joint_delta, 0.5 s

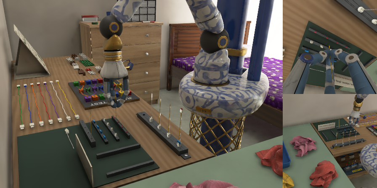R joints 36 28 6 110 6 42 -93, 448 -199 92, 7 9 -99, 53 84 11, 0, tips 0 -6 146, 6 4 146, -7 4 146. Torso joints 480. Camera 1073 298 430, -79 -50 -36, -54 84 1

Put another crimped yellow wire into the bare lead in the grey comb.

R608381550718601424359500t500502499i496498498m503498499
